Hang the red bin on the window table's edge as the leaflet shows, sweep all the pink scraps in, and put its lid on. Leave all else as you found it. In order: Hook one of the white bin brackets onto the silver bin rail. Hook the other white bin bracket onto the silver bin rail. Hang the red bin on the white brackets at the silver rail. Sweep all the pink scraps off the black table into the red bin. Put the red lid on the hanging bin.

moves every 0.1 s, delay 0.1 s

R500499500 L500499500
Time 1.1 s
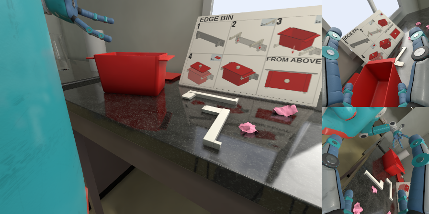C525 R567496251409510540540496591126t500427623i572500623m500572623r428500623e594530172 L469484355598510519521472406126t500573623i573500623m500427623r427500623e410538305 E555524

R500497500 L499497500
R499491499e500491499 L499491499e498492499
R499483499e500482498 L499483499e498484498
R499476499e500476499 L500476499e498478499
R500473500e501475500 L500473500e496475501
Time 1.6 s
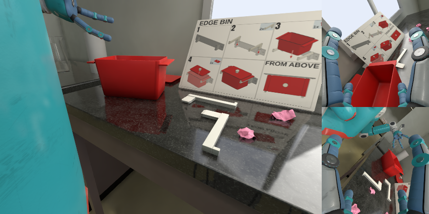C525 R567495251409510540540496591126t500427623i572500623m500572623r428500623e594529172 L469484355598509519521472406126t500573623i573500623m500427623r427500623e409538305 E555524

R500473500e501475500 L500474500e496476501
R499477500e500478499 L499477500e498478500
R499478499e499479499 L499477499e499479500
R500479500e499479499 L500478499e499480499
R500479500e499479500 L500479500e499480498
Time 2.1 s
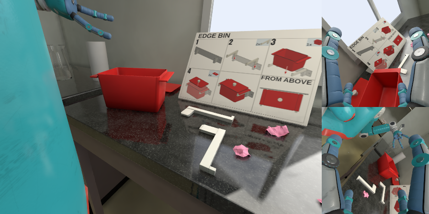C525 R567495251409510540540496591126t500427623i572500623m500572623r428500623e595528172 L469482355598510519521472406126t500573623i573500623m500427623r427500623e408537306 E555524

R500478500e499479499 L500479500e499479498
R499478500e499478499 L499478500e499479498
R499480499e499479498 L499480500e500480497
R500486499e497483498 L500486500e501484494
R500493500e498491499 L500493499
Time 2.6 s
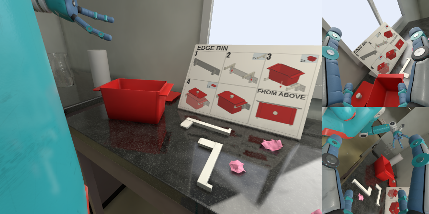C525 R567496251409510540540496591126t500427623i572500623m500572623r428500623e594528172 L469485355598510519521472406126t500573623i573500623m500427623r427500623e408538304 E555524

hold
hold
hold
hold
E499500
E485506
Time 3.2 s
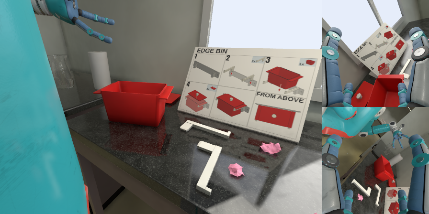C525 R567497251409510540540496591126t500427623i572500623m500572623r428500623e594529172 L469485355598510519521472406126t500573623i573500623m500427623r427500623e408538304 E555524

E458516
E424529
E393541
E371549
E361552
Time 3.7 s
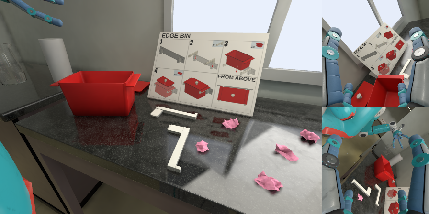C532 R554493271401510509508496600126t500427623i572500623m500572623r428500623e606525204 L428482337586510550550472418126t500573623i573500623m500427623r427500623e387535269 E536532

E366550
E386543
E418531
hold
hold
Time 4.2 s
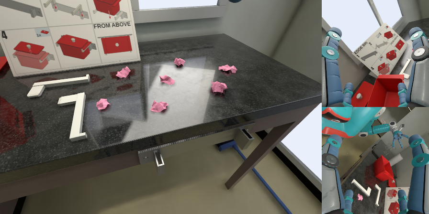C546 R517487294414510449449496586126t500427623i572500623m500572623r428500623e598519270 L376476275541510591589472463126t500573623i573500623m500427623r427500623e382529194 E501545

hold
hold
hold
hold
hold
R505503505508496500500
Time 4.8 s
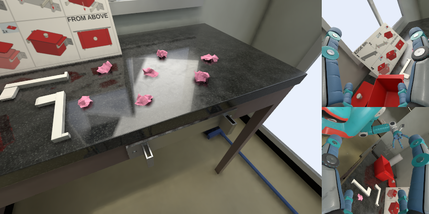C547 R515487295417510446445496584126t500427623i572500623m500572623r428500623e596519274 L374475269537510592590472467126t500573623i573500623m500427623r427500623e384528190 E498546

R510508511517491500500
R515513517526487499500
R517516520533484499500e503470521
R519517521536483499500e514460521
R520517522536483499500e521454517
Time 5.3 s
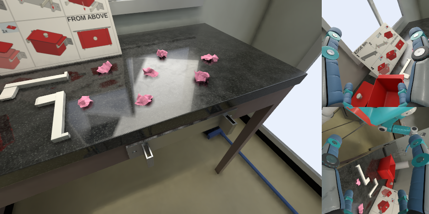C547 R523495304431540439427462557126t500427623i572500623m500572623r428500623e598505283 L374475269537510592590472467126t500573623i573500623m500427623r427500623e384528189 E498546

R520517522536483499500e520457512
R519517521536483499500e517464508
R519518520536483499500e515475503
R520518520536483499500e513486499
R520518520536482499500e513493496
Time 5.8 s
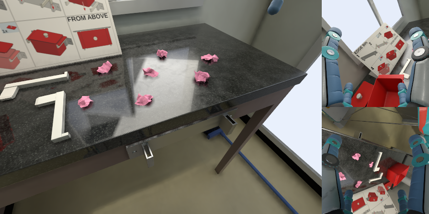C547 R533506315448573456417444504126t500427623i572500623m500572623r428500623e605490286 L374475269537510592590472467126t500573623i573500623m500427623r427500623e384528189 E498546

R520519520536482498500
R520519520535483498500
R520519520535483499500
R520519520535482499500
R521520520536482499500
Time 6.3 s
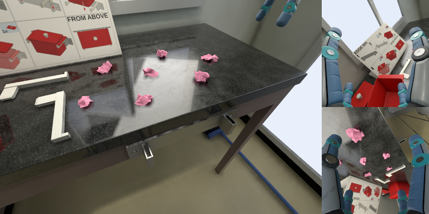C547 R544517327458591497425463445126t500427623i572500623m500572623r428500623e614490281 L374475269537510592590472467126t500573623i573500623m500427623r427500623e384528190 E498546

R521520520536483499500
R520519519535484499500
R517516516529486499500
R513512512522489499500
R507506507512494499500
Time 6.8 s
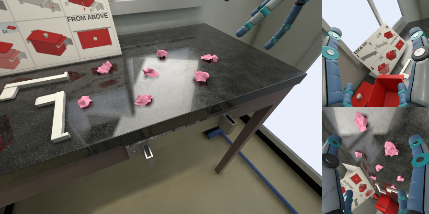C547 R554527339454580539448511416126t500427623i572500623m500572623r428500623e628498266 L374475269537510592590472467126t500573623i573500623m500427623r427500623e384528190 E498546

hold
hold
hold
R500499499
hold
R500498499
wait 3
B498500497
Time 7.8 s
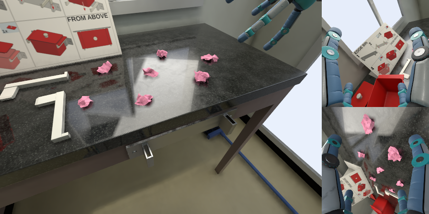C547 R555528339454579541449514415126t500427623i572500623m500572623r428500623e628499265 L374475269537510592590472467126t500573623i573500623m500427623r427500623e384528190 E498546

B492500486
B483500470
R501498496 L500498497 B475500455
L500498497 B468500443
R501498498 B462499430
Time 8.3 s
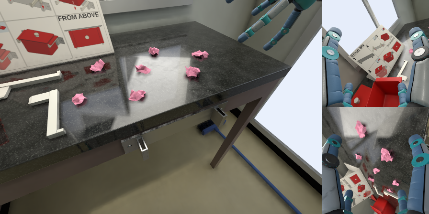C547 R555528339454579540449514415126t500427623i572500623m500572623r428500623e628499265 L374475269537510592590472467126t500573623i573500623m500427623r427500623e384528189 E498546

L501499501 B459499420
L501499500 B458499413
B459498410
B461498409
R501499500 B466497413
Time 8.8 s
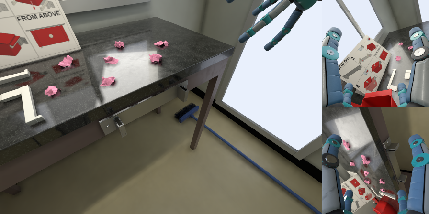C547 R555528339454579541449514415126t500427623i572500623m500572623r428500623e630499260 L375475270537509592590472467126t500573623i573500623m500427623r427500623e383528191 E498546

B473497422
R499500501 B481496436
L500499502 B490496455
L499499500
R498499502
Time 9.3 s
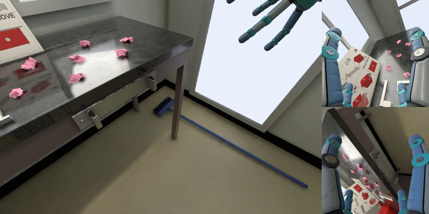C547 R555528339454579541449514415126t500427623i572500623m500572623r428500623e629499265 L375475270537509592590472467126t500573623i573500623m500427623r427500623e384528190 E498546

L499500499
hold
hold
hold
hold
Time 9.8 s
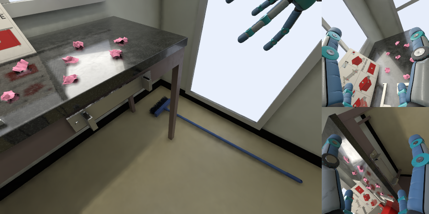C547 R555528339454579541449514415126t500427623i572500623m500572623r428500623e628499265 L374475269537509592590472467126t500573623i573500623m500427623r427500623e384528190 E498546

hold
hold
B500500500
E510498
E535492
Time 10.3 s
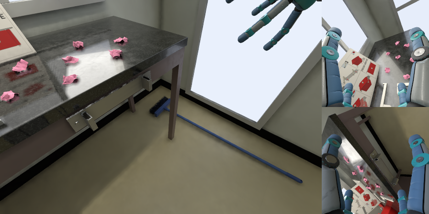C547 R555528339454579541449514415126t500427623i572500623m500572623r428500623e628499265 L374475270537510592590472467126t500573623i573500623m500427623r427500623e384528190 E498546

E569484
E598477
E613473
E609474
E586480
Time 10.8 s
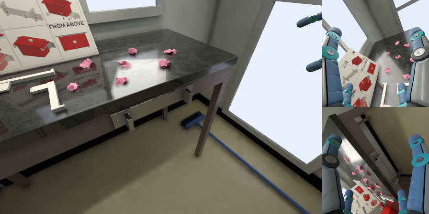C542 R591530313471579554422514439126t500427623i572500623m500572623r428500623e634501218 L398477311567510573573472437126t500573623i573500623m500427623r427500623e379530233 E519541

E552488
hold
hold
hold
hold
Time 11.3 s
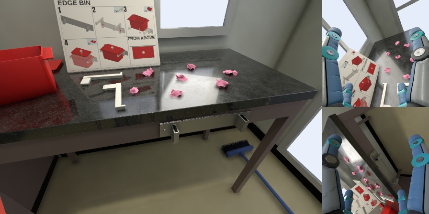C538 R613532282488579560408514464126t500427623i572500623m500572623r428500623e626502178 L428479338586510550551472418126t500573623i573500623m500427623r427500623e387532269 E536537

hold
hold
L502502501497502491500t500494500i494500500m500506500r506500500
L506506503493504481500t500488500i488500500m500512500r512500500
L509510505489505472500t500488500i488500500m500512500r512500500
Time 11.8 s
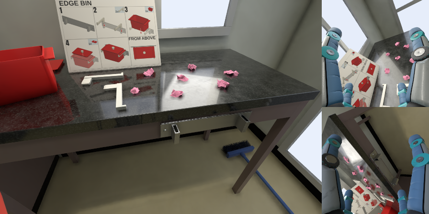C538 R614532282489579560408514465126t500427623i572500623m500572623r428500623e626502178 L429479338587506549548468418126t500571623i571500623m500429623r429500623e388534269 E536537

L510512506487506466500t500491500i489500500m500511500r511500500
L510513506486507465500t500494500i489500500m500511500r511500500
L510513507485508465500t500495500i489500500m500511500r511500500
L509513508484508465500t500495500i489500500m500511500r511500500
L507513509483507466500t500494500i489500500m500511500r511500500
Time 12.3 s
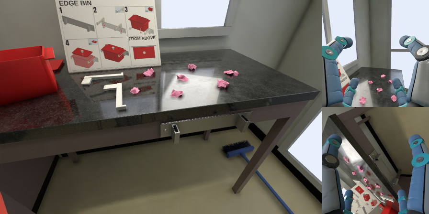C538 R614532282489579560408514465126t500427623i572500623m500572623r428500623e626502178 L435486342582461542502429430093t500555624i551500623m500449623r449500623e415549263 E536537

L506514510482508467500t500493500i489500500m500511500r511500500
L506514511481508468500t500492500i488500500m500512500r512500500
L505515512480508468500t500491500i488500500m500512500r512500500
L504515513479508469500t500491500i490500500m500510500r510500500
L503515513478509470500t500489500i494500500
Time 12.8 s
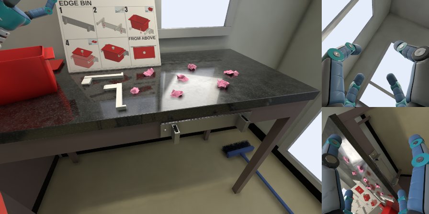C538 R614532282489579560408514465126t500427623i572500623m500572623r428500623e626502178 L437494348555435552447425461066t500544624i535500624m500465624r465500624e435553256 E536537

L501516514476509471500t500488500i496500500
L501517515475508472500t500496499i492500498m500507498r507500498
L501517515474508473500t500488496i481500493m500519493r519500493
L501517515473507473500t500496499i497500499m500504499r504500499
L501518515473506474500t500490498i492500497m500509497r509500497
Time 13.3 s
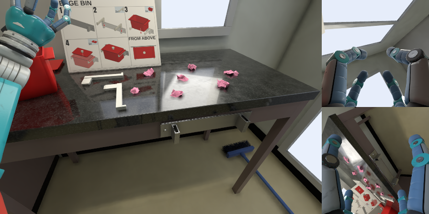C538 R614532282489579560407514465126t500427623i572500623m500572623r428500623e626502178 L438502356532440573413451498043t500532622i524500622m500476622r476500622e439552250 E536537

L501516514475505478500t500502502i510500503m500490503r490500503
L500513513477505481500
L500512512478504482500
L501515511476502483500e410464524
L502518512474501483500
